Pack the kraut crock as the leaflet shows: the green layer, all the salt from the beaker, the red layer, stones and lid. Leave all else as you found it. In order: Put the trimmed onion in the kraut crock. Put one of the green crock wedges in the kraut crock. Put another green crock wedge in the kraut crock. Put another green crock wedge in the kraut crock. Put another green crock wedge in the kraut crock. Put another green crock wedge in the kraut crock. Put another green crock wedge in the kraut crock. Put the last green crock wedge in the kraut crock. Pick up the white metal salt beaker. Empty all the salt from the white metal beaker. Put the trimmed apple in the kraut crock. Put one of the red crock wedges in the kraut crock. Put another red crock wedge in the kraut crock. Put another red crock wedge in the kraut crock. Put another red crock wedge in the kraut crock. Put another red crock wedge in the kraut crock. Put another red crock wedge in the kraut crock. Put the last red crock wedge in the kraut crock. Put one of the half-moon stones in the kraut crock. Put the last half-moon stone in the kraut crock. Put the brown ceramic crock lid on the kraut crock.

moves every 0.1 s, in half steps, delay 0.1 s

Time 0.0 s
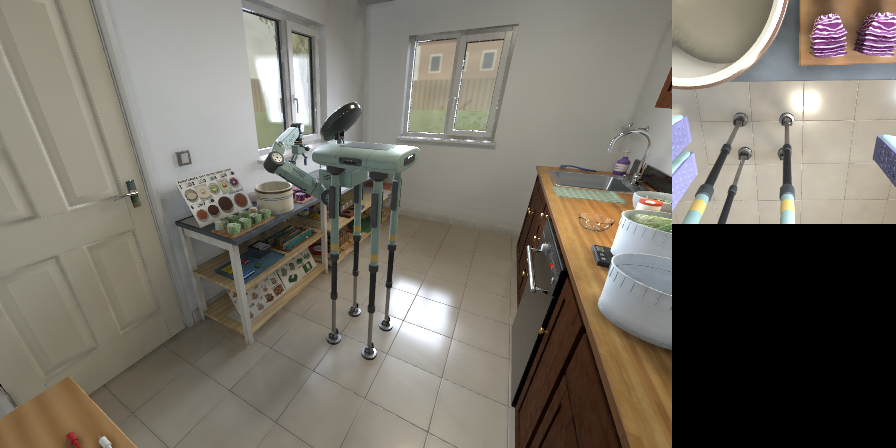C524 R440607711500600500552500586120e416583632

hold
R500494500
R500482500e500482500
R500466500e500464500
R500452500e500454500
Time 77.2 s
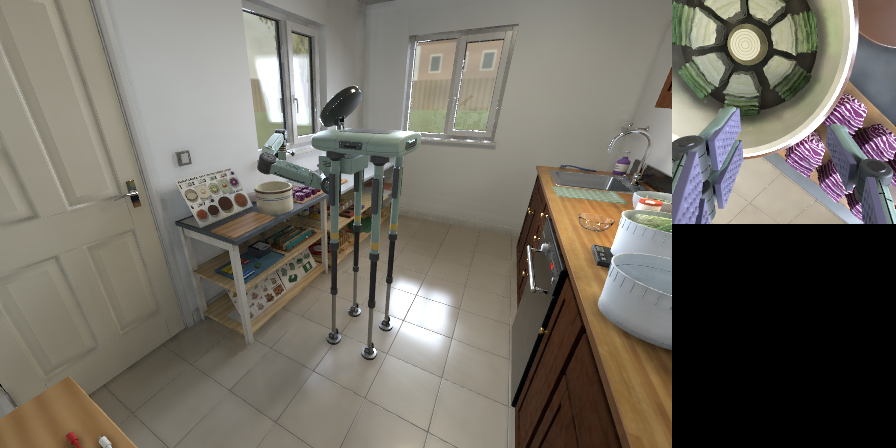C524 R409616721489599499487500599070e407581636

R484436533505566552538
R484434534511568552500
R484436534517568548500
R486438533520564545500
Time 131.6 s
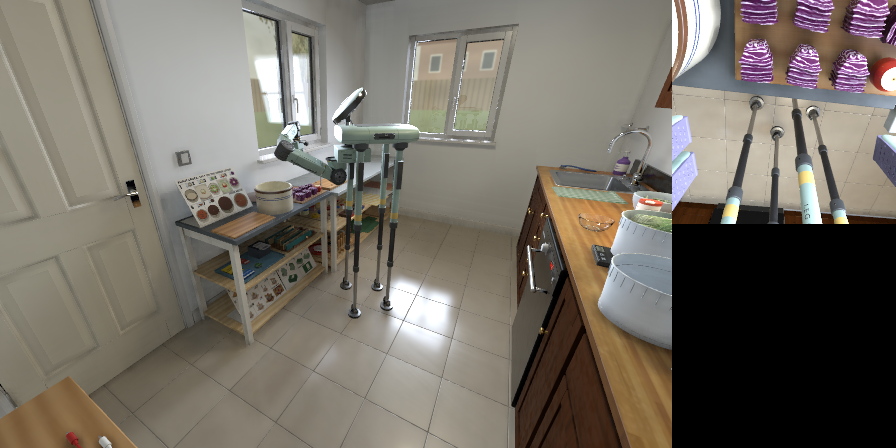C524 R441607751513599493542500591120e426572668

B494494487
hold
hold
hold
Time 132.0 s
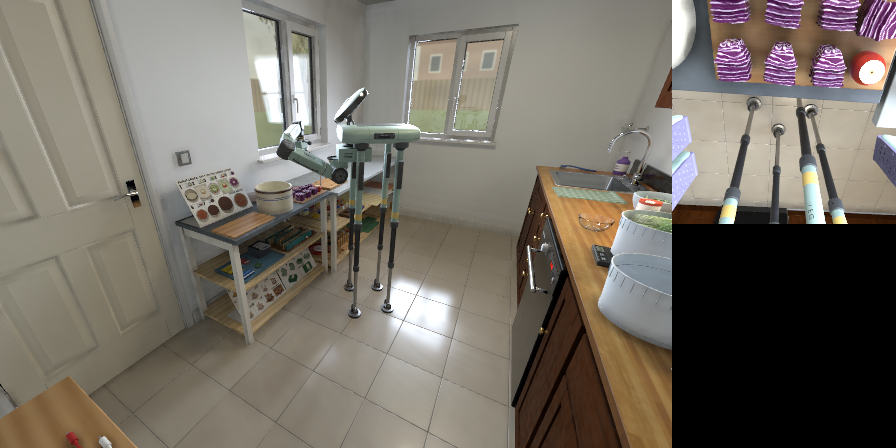C524 R443607755513599493544500590120e426572673

hold
hold
hold
R504510510500482500460
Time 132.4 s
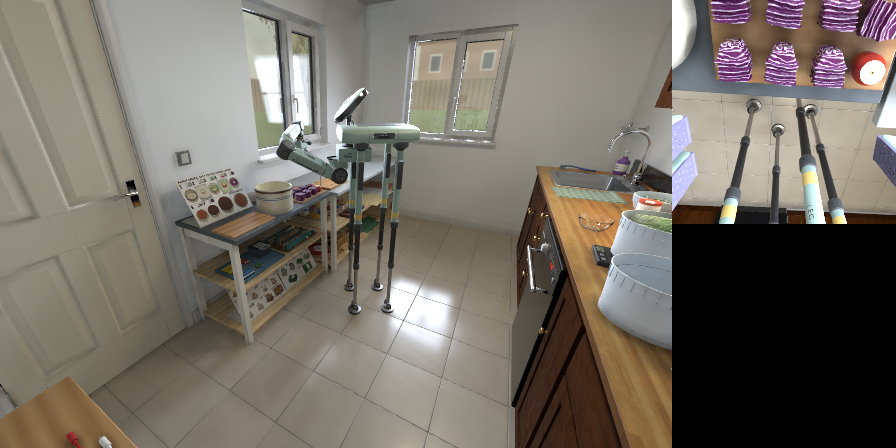C524 R443607755513599494544500590120e426572673

R511522522501462503460e498502506
R518534535500440504460e488514514
R522544546502424505461e482522523
R524550551500414504500e476532533
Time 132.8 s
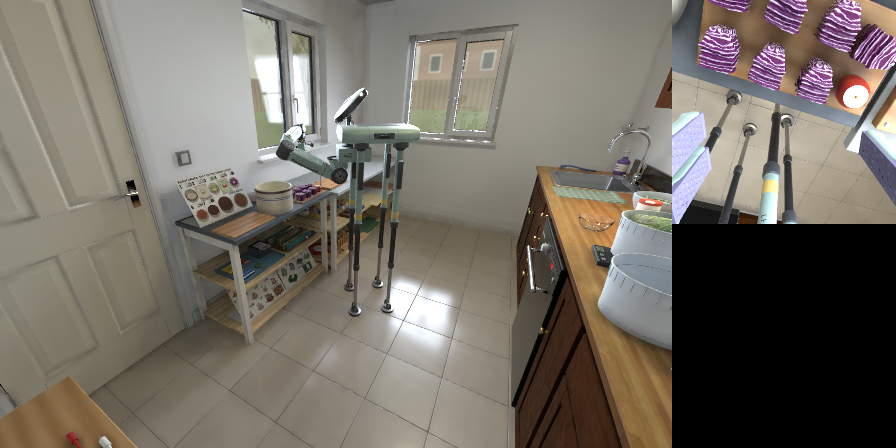C524 R447614762512599499504500600097e424574676

R524550551500412506500e474532541
R524550553500410506500e478526547
R524550551498412506500e482522553
R524550551498412506500e484526560
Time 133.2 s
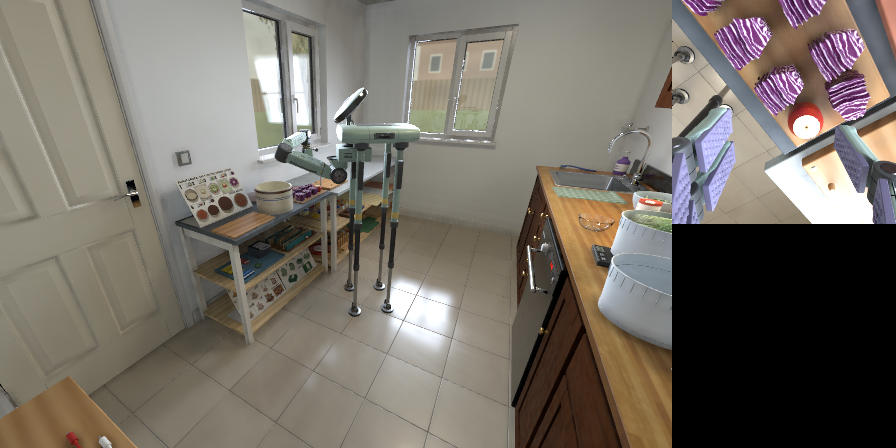C524 R452625773506600504442501582074e420580686

R526550552498410506500e489516563
R524550551497410503500e492514566
R524548551495410502500e497508566
R523548549496414500500e500516569
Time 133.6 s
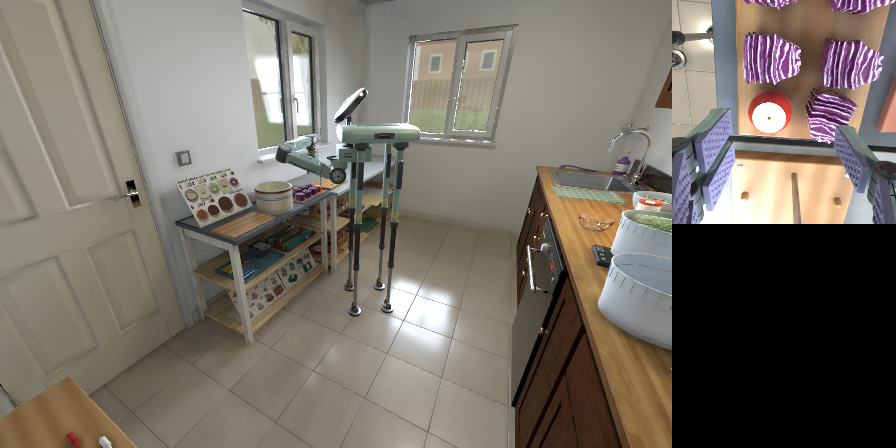C524 R457636784501600503404500528074e418583701

R524546547496418500500e504510564
R519536538497434501500e506498548
R512524524499454502500
R506512511500476500500
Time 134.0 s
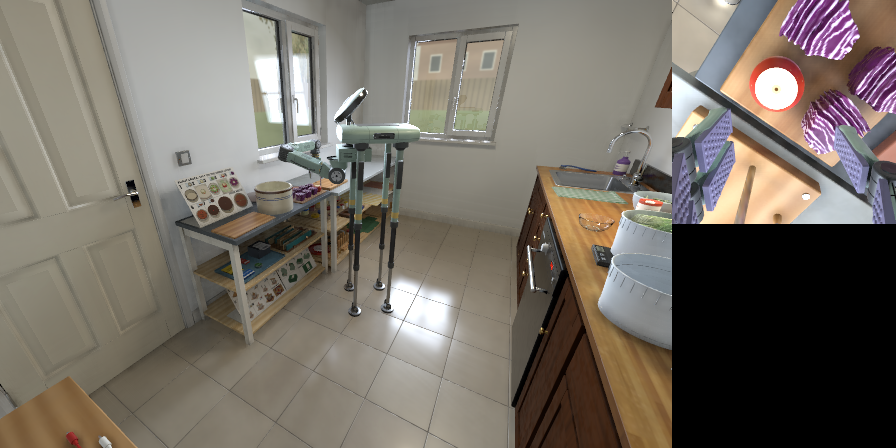C524 R461644792500600500402499479074e419583712

hold
hold
hold
hold
R502516490
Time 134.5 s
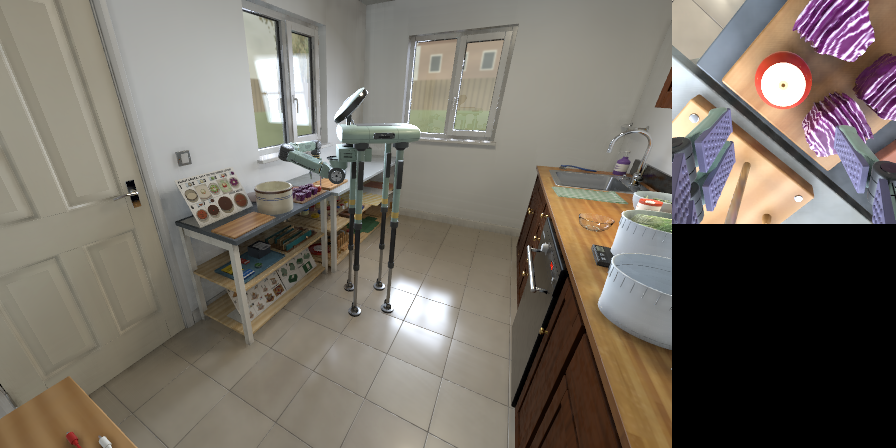C524 R462644793500600500403500477074e419583712

R507534479
R508548471
R508556471
R506558481
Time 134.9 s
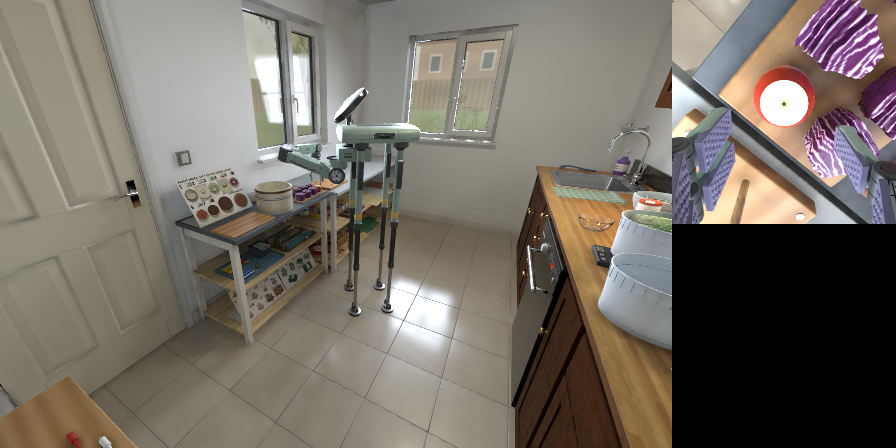C524 R463652788500600500403500477074e418587709

R503554493
R501546498
R500540500
R500522500
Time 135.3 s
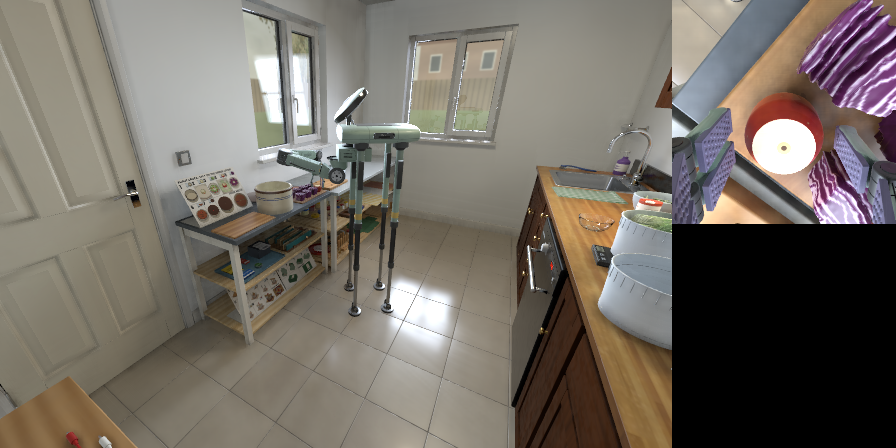C524 R463663786500600500403500477074e416591710

hold
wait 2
R500500500
R500500500500500500469
hold
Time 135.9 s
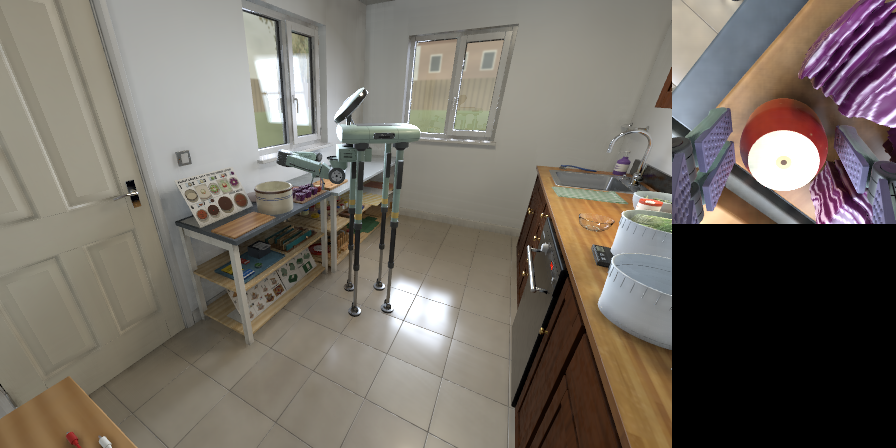C524 R463665786500600500403500477074e416591710

hold
hold
hold
hold
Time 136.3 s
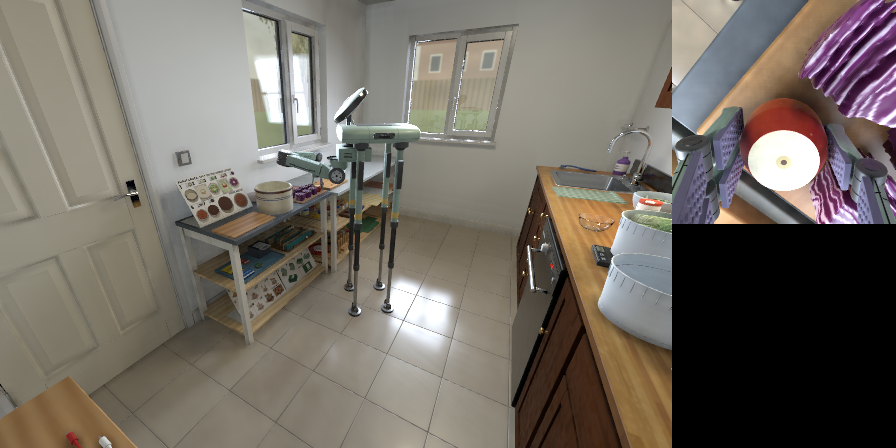C524 R463665786500600500403500477057e416591710

hold
hold
R500496500
R500478500
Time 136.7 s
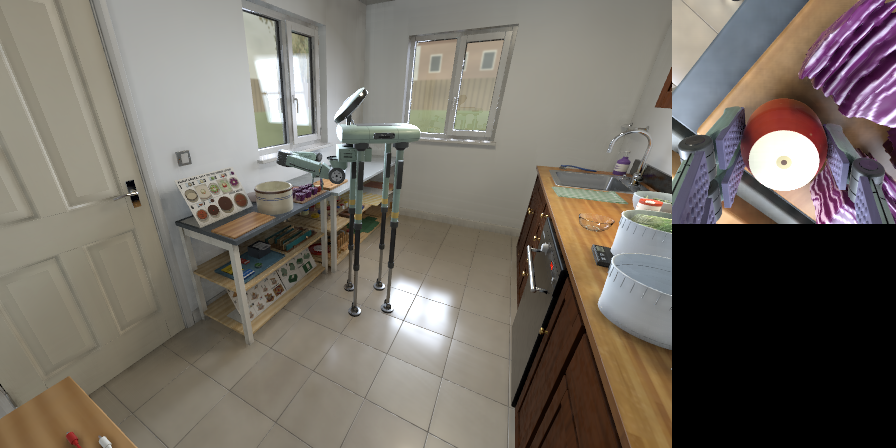C524 R463665786500600500403500477056e416591710

R497452497
R481428483
R462418465
R443424444
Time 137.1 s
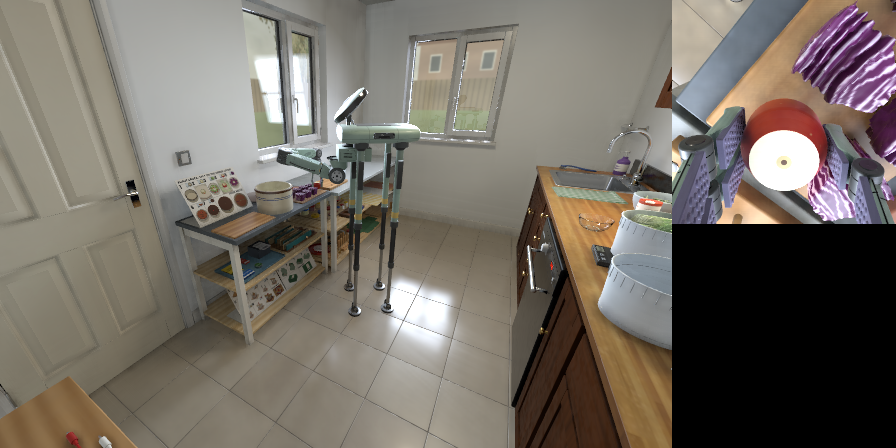C524 R461654784500600501403500477055e417585702

R428436429e503494398
R422444422e507504395
R420446422
R420444422
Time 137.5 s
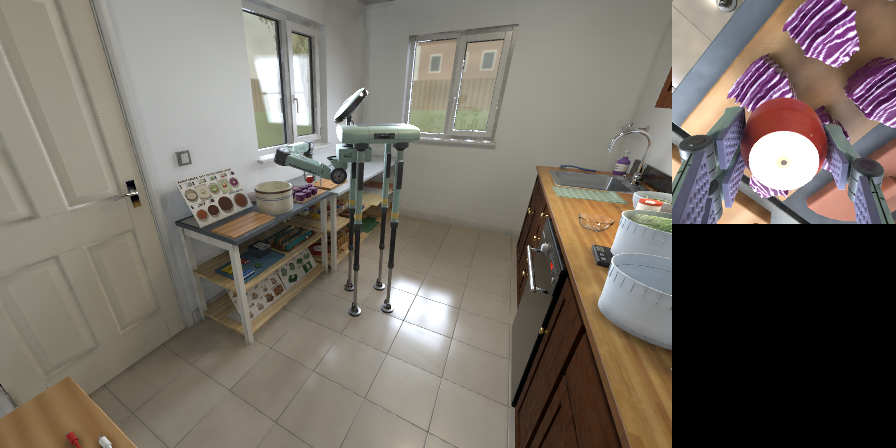C524 R445640769500600501403500477055e419585679

R422446422
R418446421
R420448422
R418454421
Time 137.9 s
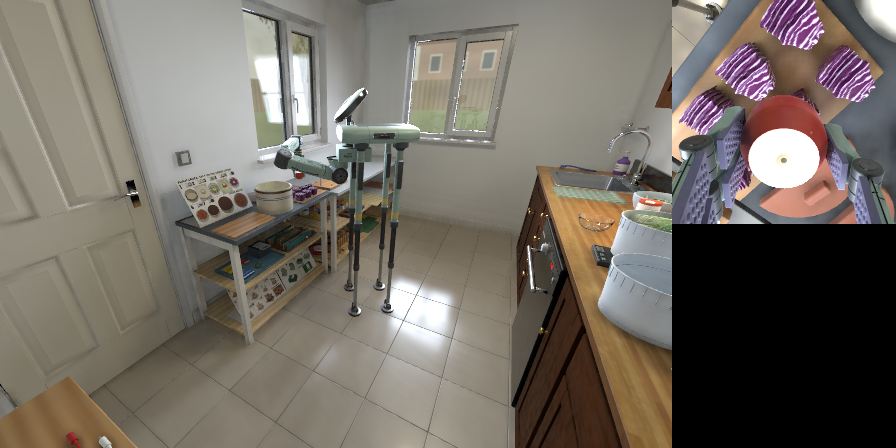C524 R428628752500600501403501477055e424586661

R413464417e535494436
R409480415e538490438
R412494414e533502446
R413500417e532498453
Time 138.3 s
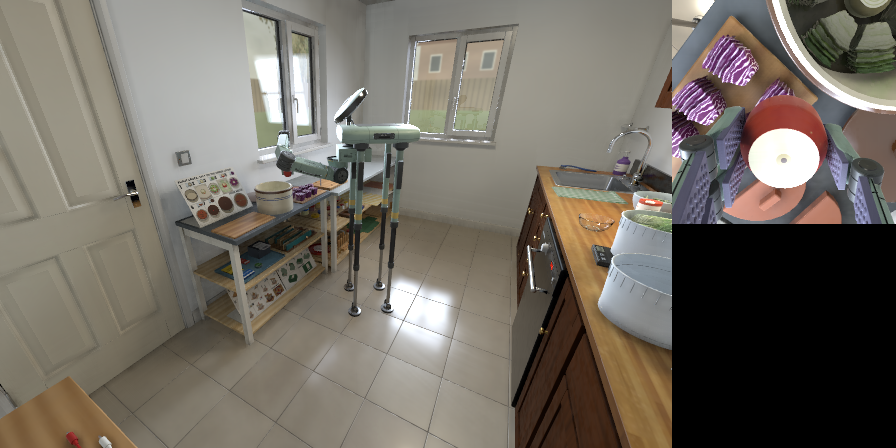C524 R410621734501600500403501477055e431586648

R416504420e533486462
R437502437
R457502457
R478502480
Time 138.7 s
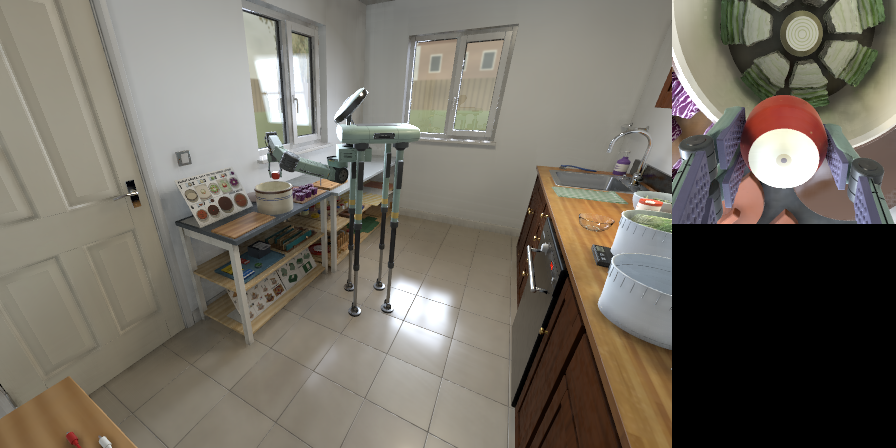C524 R395622719501600500403501477055e436585642

hold
hold
hold
R502512486
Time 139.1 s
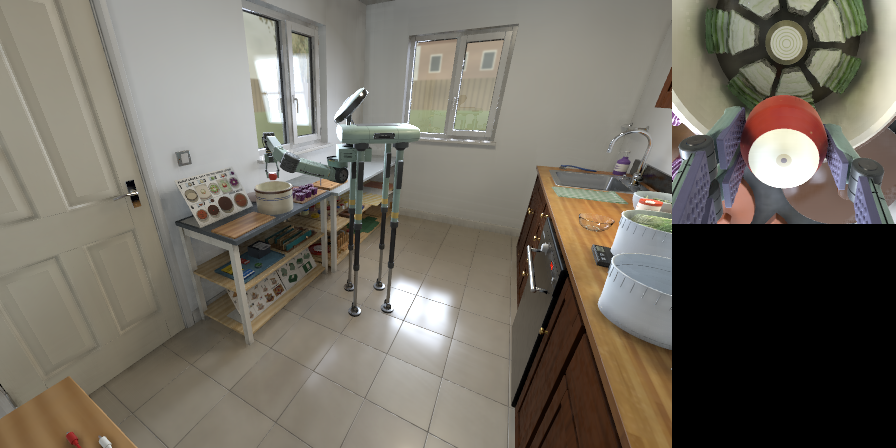C524 R393622718500600500403500477055e436585642

R505528467
R511548446
R513564436e544522445
R510582444e547514450
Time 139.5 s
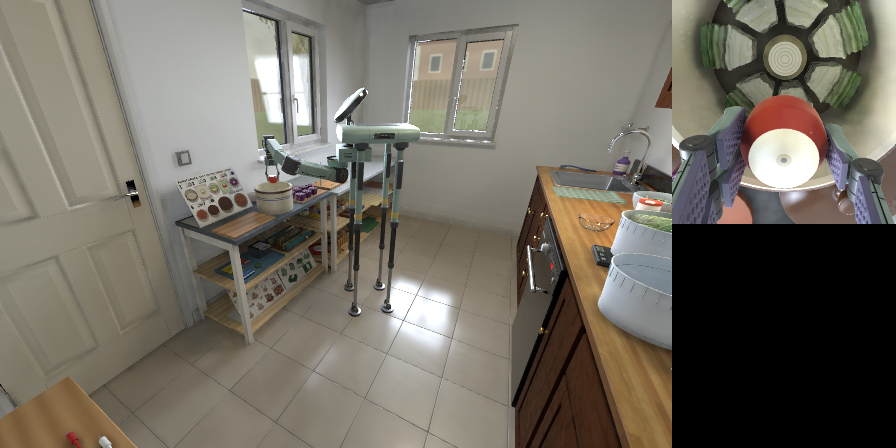C524 R394630709500600500403500477055e442590633

R507588462e532520464
R504578480e514530477
R501562492
R501544498
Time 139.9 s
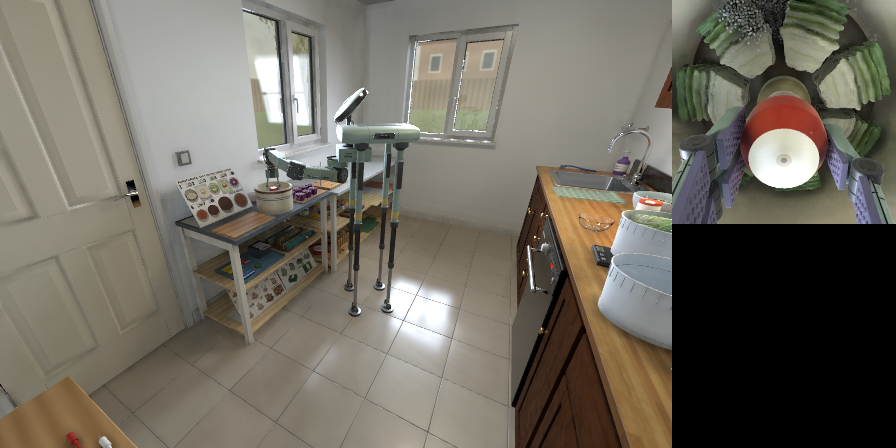C524 R395647702500600500403500477055e446595628

R502536501
R500518500
hold
R500500500
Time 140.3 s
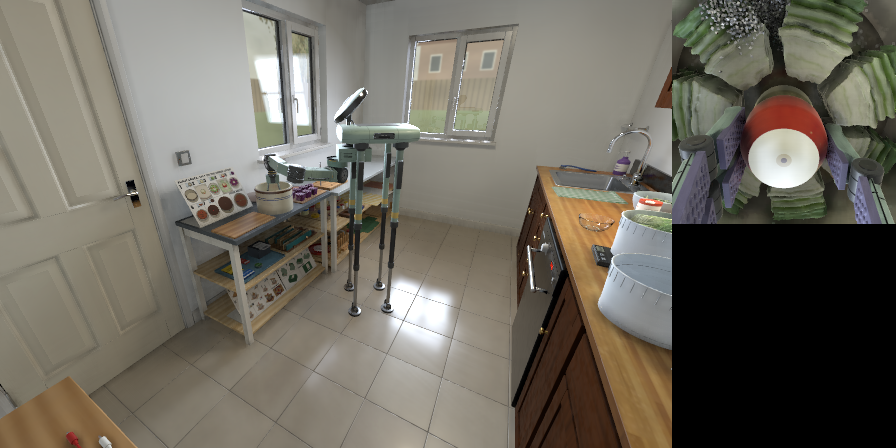C524 R396653702500600500403500477055e446597627

hold
R500500500500500500513
hold
hold
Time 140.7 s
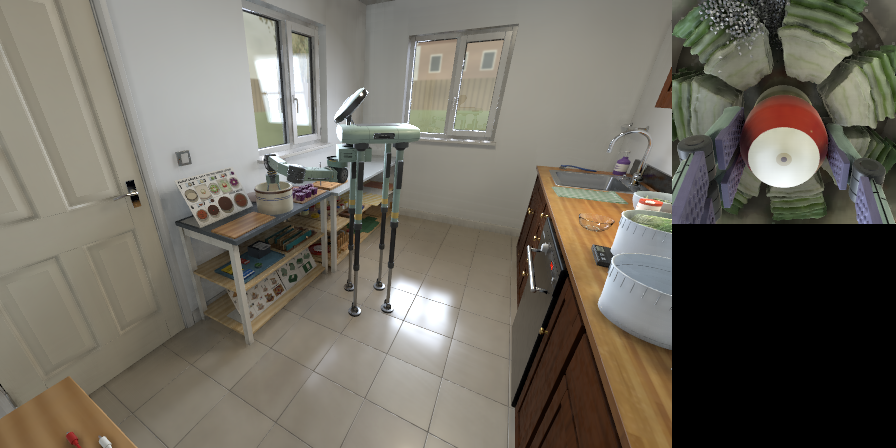C524 R396653702500600500403500477062e446597627

hold
R500496500
R500478500
R500452500
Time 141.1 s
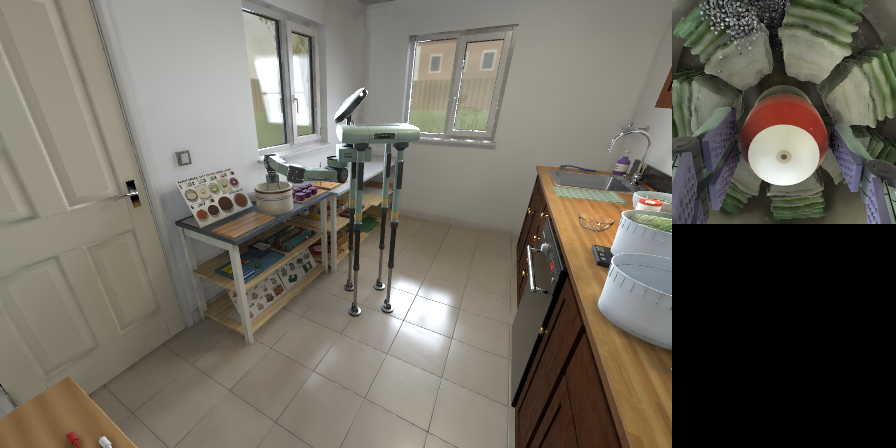C524 R396651702500600500403500477068e446596627

R500422500
R502400505
R512398524500506500500
R525416549500514500500
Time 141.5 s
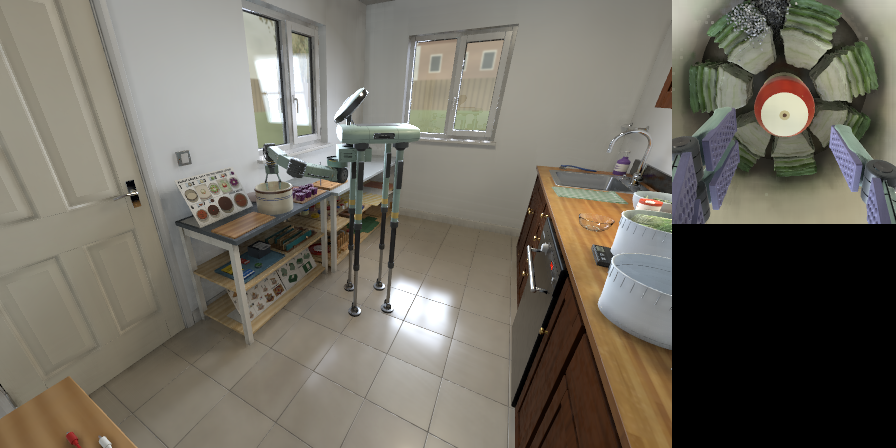C524 R397632704500600500402500478068e447587630

R540450581500522500500
R554486605498530499500
R561502616498534499500
R559504615501534498500
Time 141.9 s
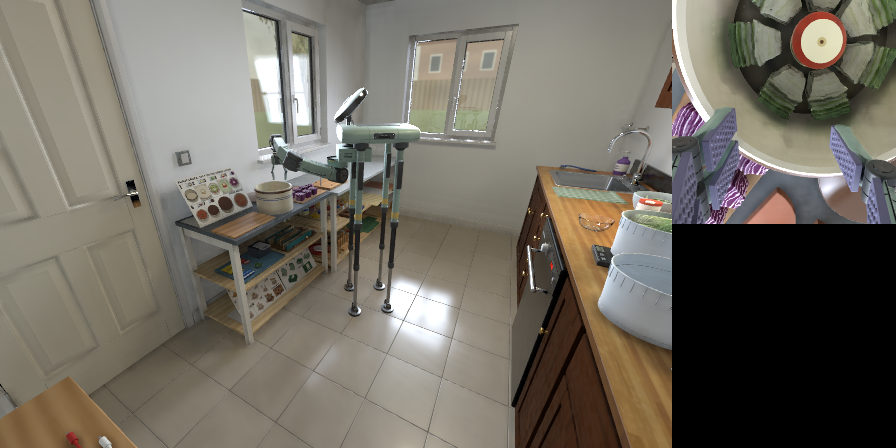C524 R407626724500600499400500498068e438581641

R561508616501534498500
R558514611500534500500
R559522613500534500500
R558530612497534501500
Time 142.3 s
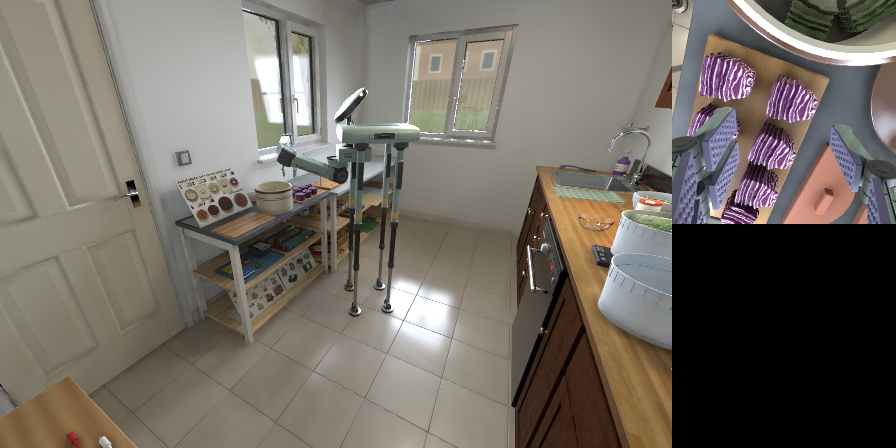C524 R420629749500600499403500524068e427579660

R556536610497534501500
R555536609497534501500
R556538612497534501500e467522627
R556538610497534503500e469544632
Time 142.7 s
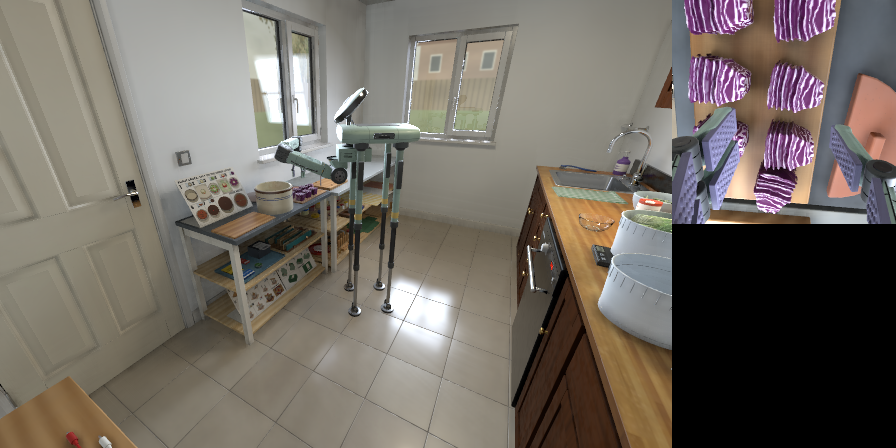C524 R432636773498600495412500547068e420580686

R554538605497532503500e482540627
R552536599497530503500e498524620
R541528580498524504500
R525518554501516503500
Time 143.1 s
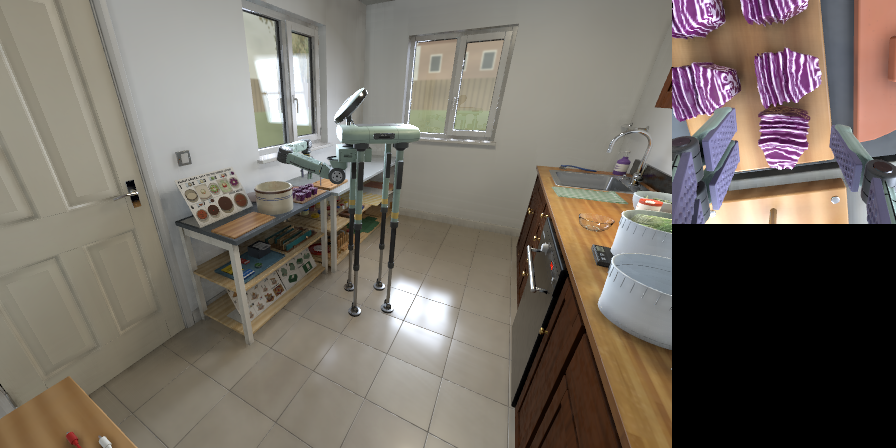C524 R443643793494600492424501565068e418586711

R513510527502508501500
hold
hold
hold
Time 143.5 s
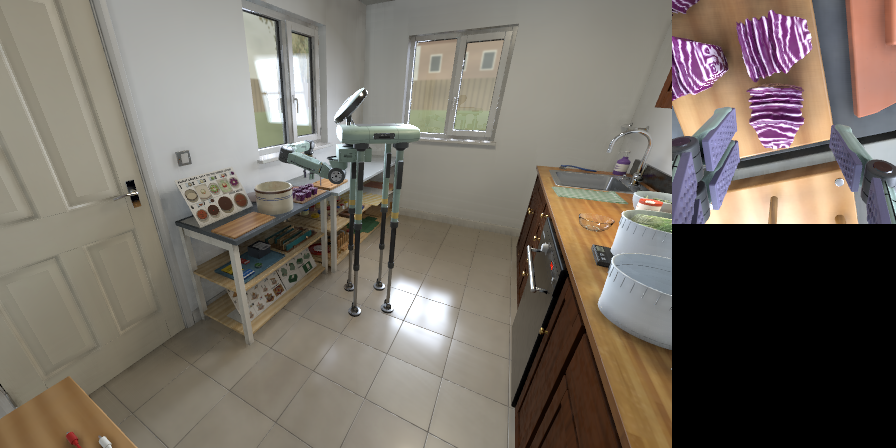C524 R445645796494600493426500568068e419587715

hold
R499500502
R501512498
R504536491
R503554488
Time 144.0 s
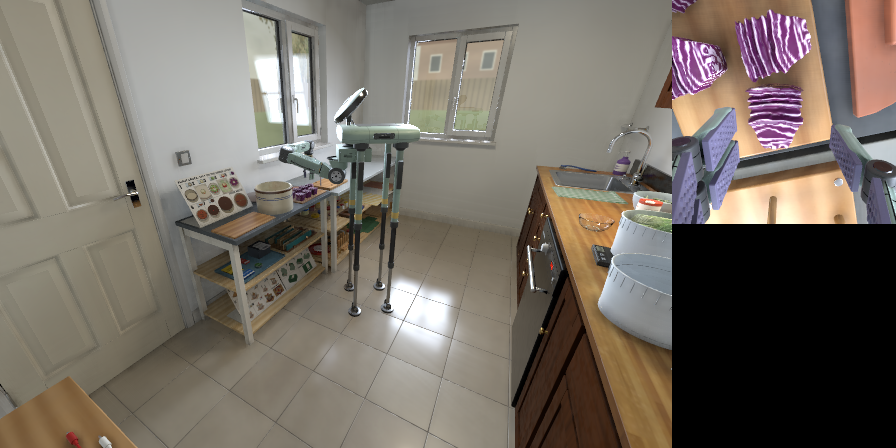C524 R445647796494600493426500568068e418588714

R501562492
R502558494
R501554498
R500538500
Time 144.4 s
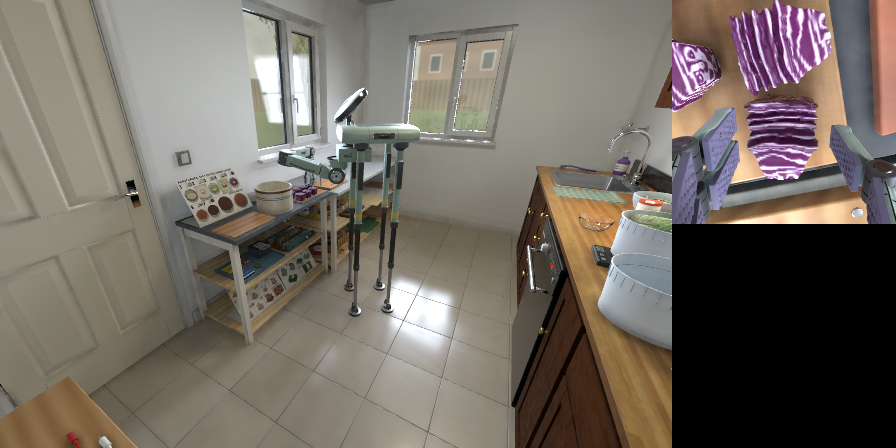C524 R445659794494600493426500568068e417594714

R500516500
hold
hold
hold
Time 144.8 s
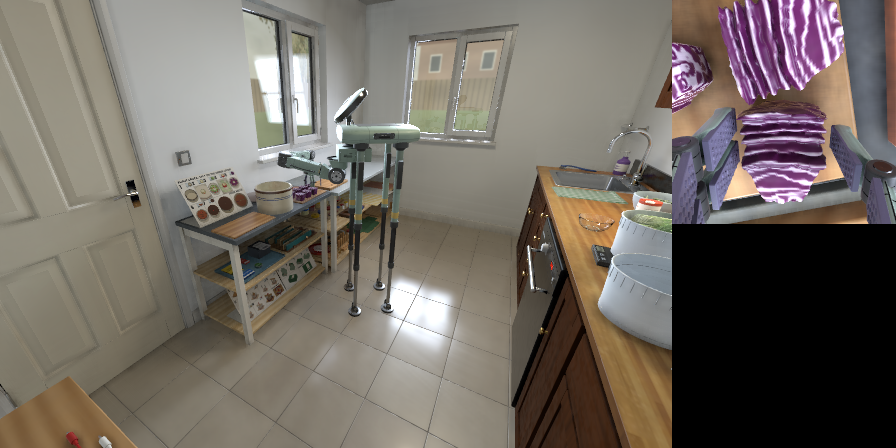C524 R445663794494600493426500568068e416595714

R500500500500500500472
hold
hold
hold
hold
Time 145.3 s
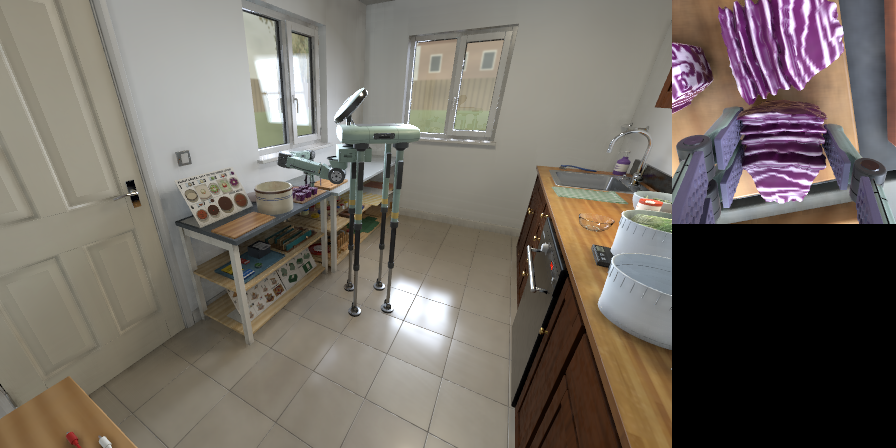C524 R445663794494600493426500568054e416595714

hold
hold
hold
R500496500
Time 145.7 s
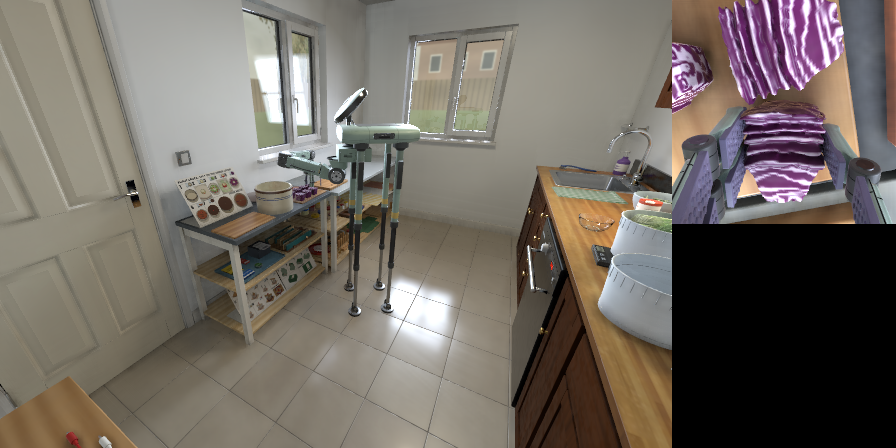C524 R445663794494600493426500568052e416595714

R500476500
R497448497500502500500
R486422481500510500500
R470408462500520500500
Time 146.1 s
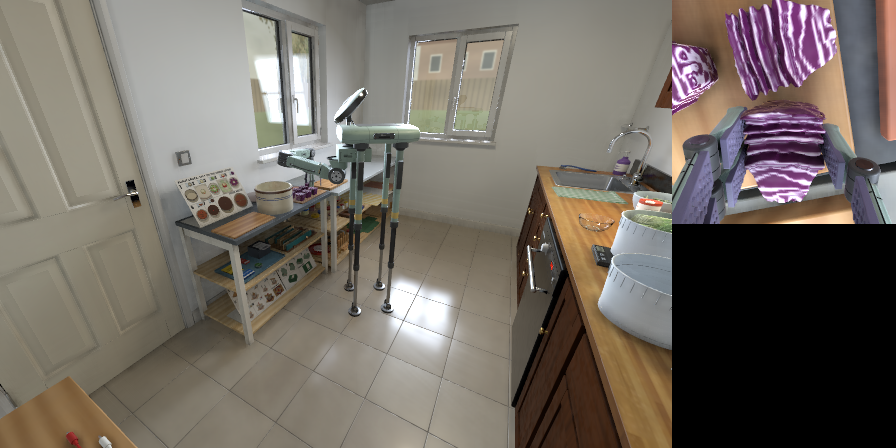C524 R445655794494600494428500569052e417590711

R450418436500532500500
R437434418498544499500
R430444408498548499500
R428444408498550499500
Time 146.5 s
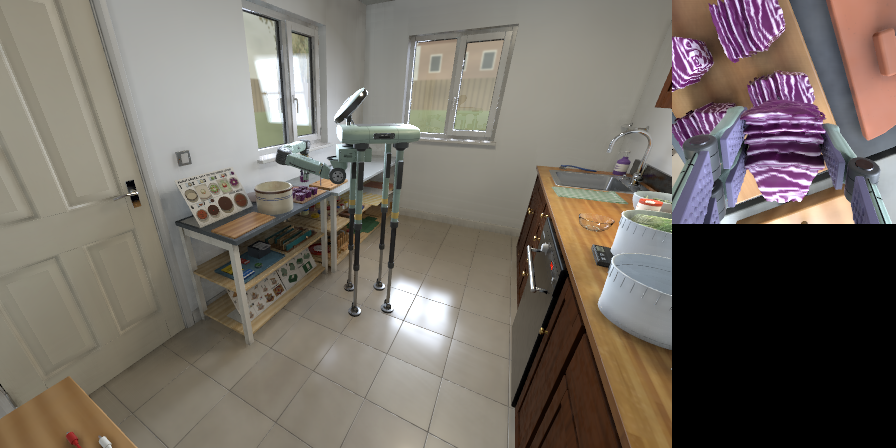C524 R434639779492600496448500585052e417587691

R428444406498550499500
R430446408499550502500e523490401
R427446405499552502500e530488402
R427450405497550501500e535486409
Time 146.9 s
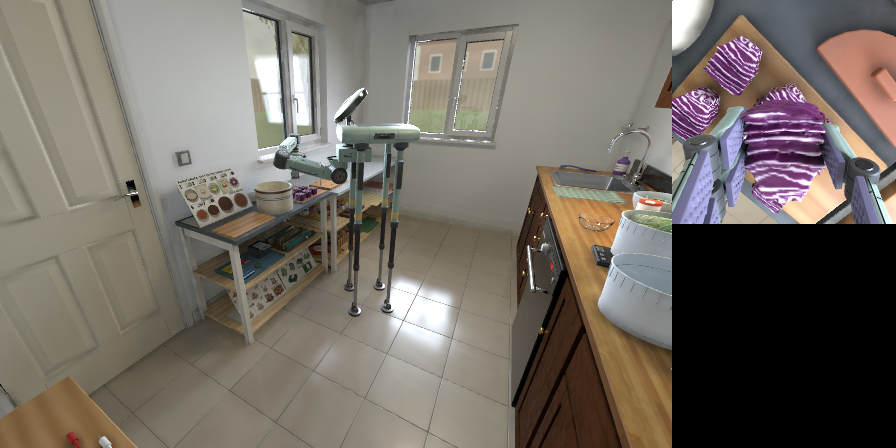C524 R418627759491600499483499599052e421586669

R425462404498550499500e538492414
R422474401500550500500e542494418
R423490399500550500500e540504424
R423500399499550502500e541504432
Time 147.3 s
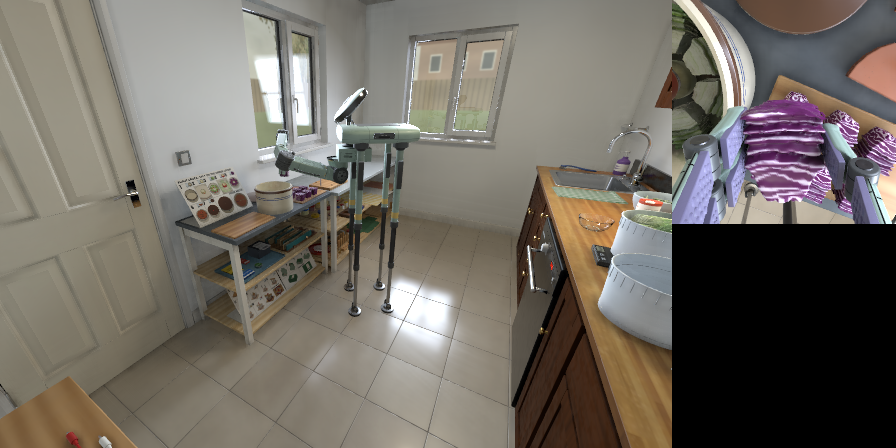C524 R402620738492600503521499598052e429586651

R424504402499548502500e536506444
R430502408499544502500e526516457
R444502427499536502500
R460502449497526501500
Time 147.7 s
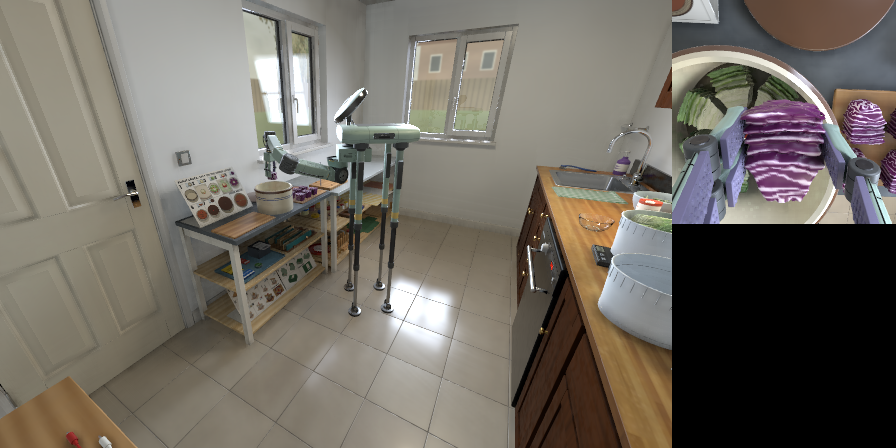C524 R386620718493600506552499585052e435589641

R480500475
hold
R499500502
hold
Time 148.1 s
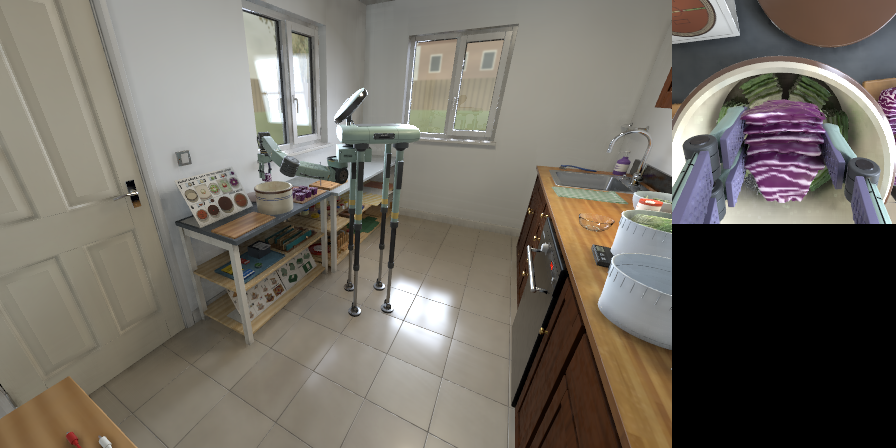C524 R382620713493600505559500581052e436590640

hold
hold
R497522503
R493550506500502500500
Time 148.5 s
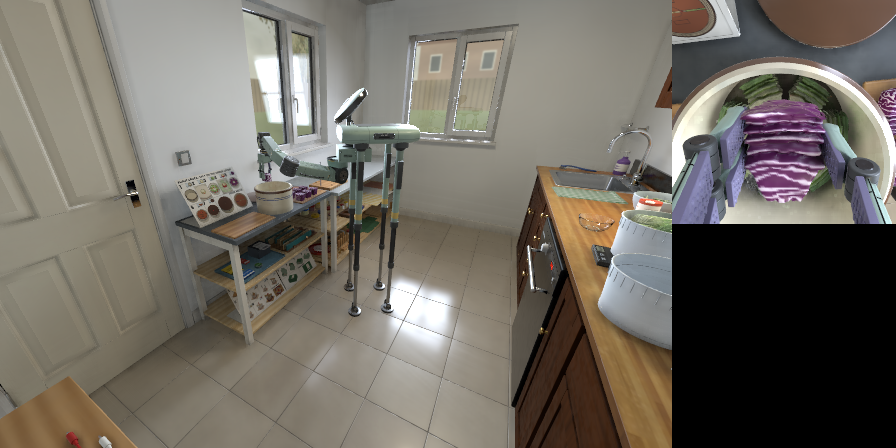C524 R382622713493600505559500581052e435591640

R490584509
R492602510
R495594507502500501500
R498572504
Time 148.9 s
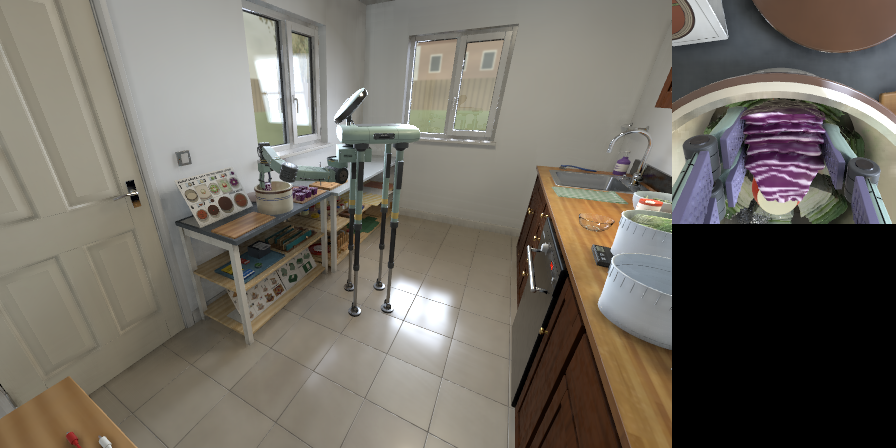C524 R380641715493600505560500580052e434601639

R500556500
R500542500
R500522500
hold
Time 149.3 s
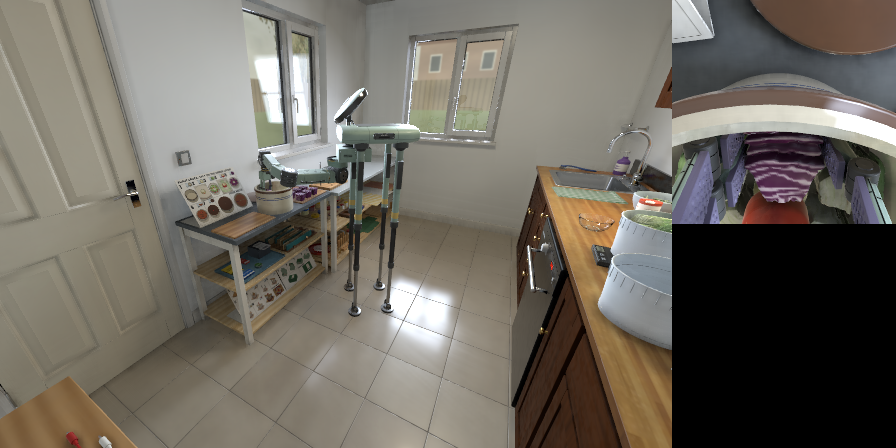C524 R380651715493600505560500580052e434606637

hold
R501500498500500500510
R500500500500500500507
hold
hold
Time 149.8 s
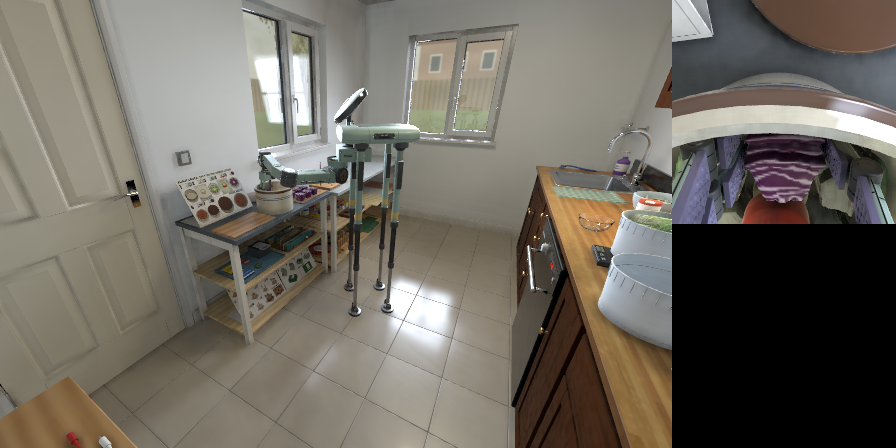C524 R380651715493600506560500580059e434606637

R500496500
R501478498
R501456498
R504430495
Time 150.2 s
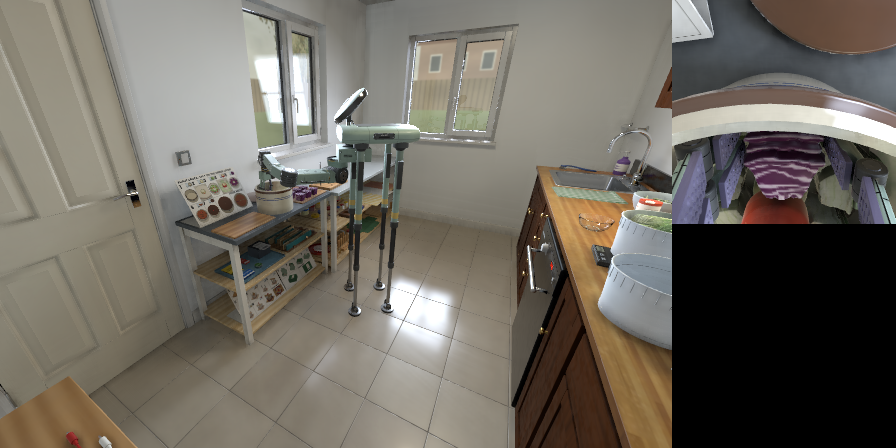C524 R380648715493600506560500580059e434603638

R512412496
R530410506500498500500
R548420524501496498500
R568452550501494498500
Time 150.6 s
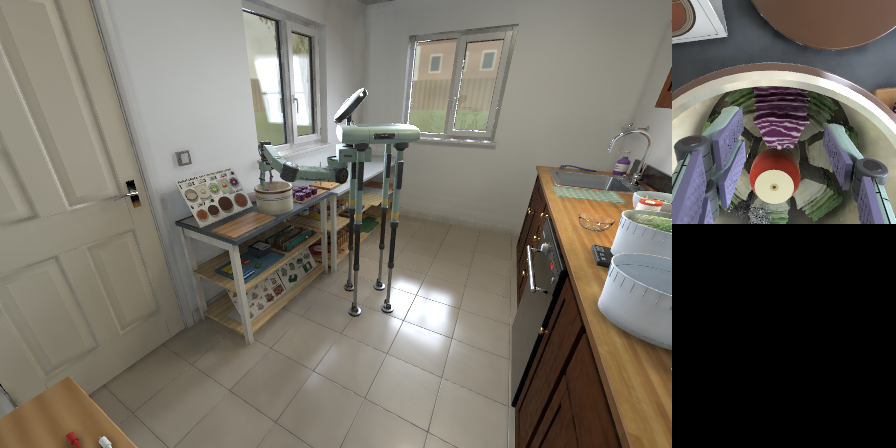C524 R385630716492600506559500581059e436593639

R584484569498490499500
R593502579498490499500
R593506579501490498500
R592516577501488498500
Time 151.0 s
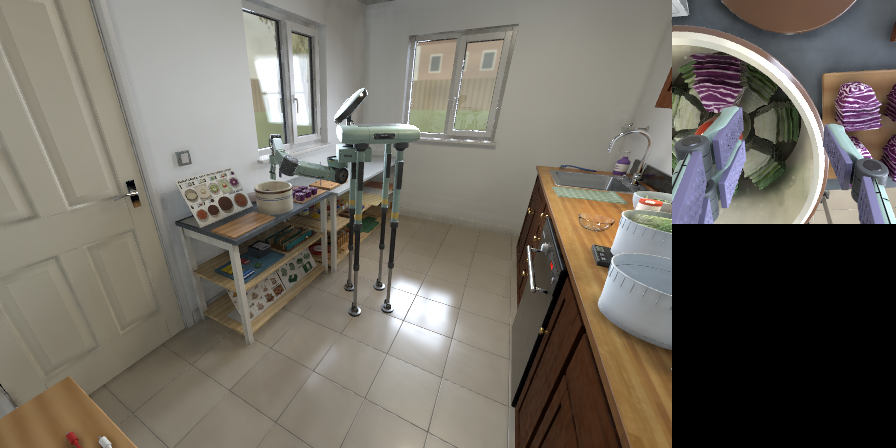C524 R403626730492600504553501585059e433588645

R585530572500488496500
R568558556495490485500
R549580539490490477500
R529576523490492477500
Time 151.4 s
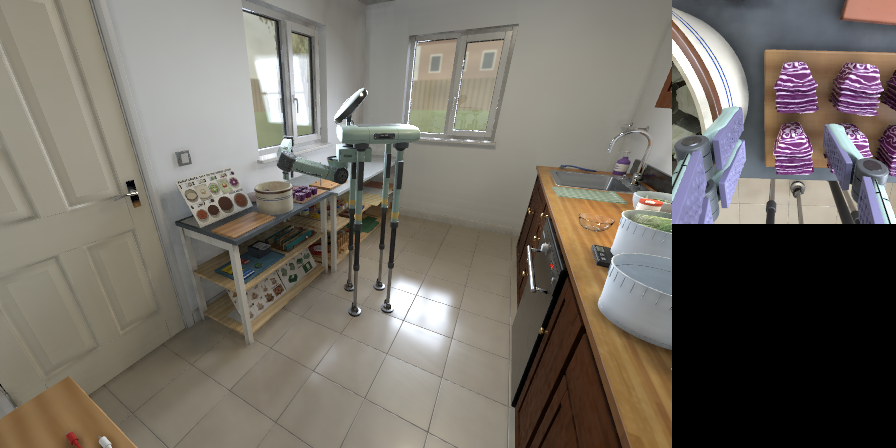C524 R419635743498600501546500589059e427587655

R516554513492496484500
R507526505497498492500
R502508501
hold
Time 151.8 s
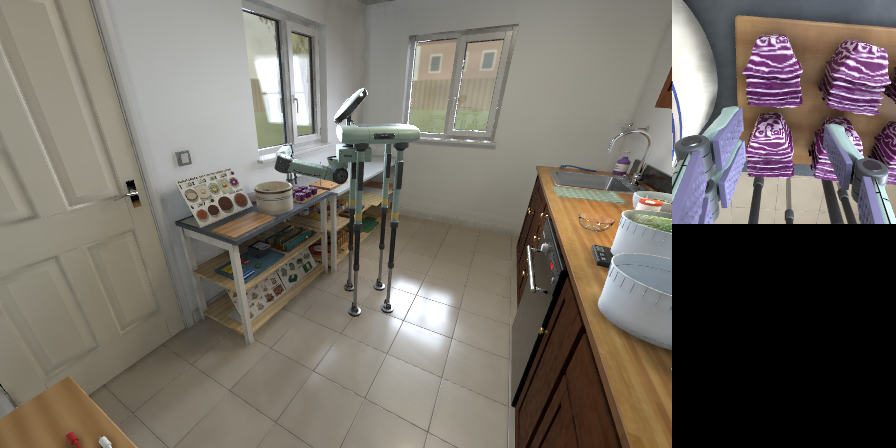C524 R422644746508600496543500590059e424590658

R500500500
R498504499500500500506
R489514500
R480528501
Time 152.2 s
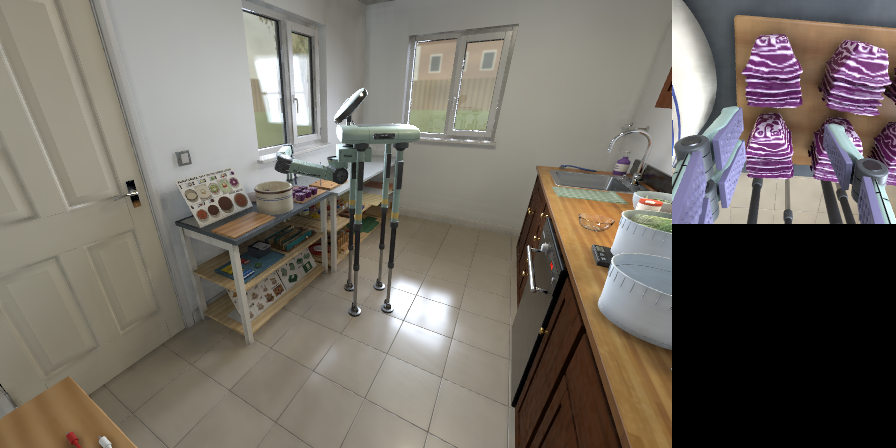C524 R422645746508600496543500590060e424591658

R474542500500498500500
R474550500
R483550499
R491550501
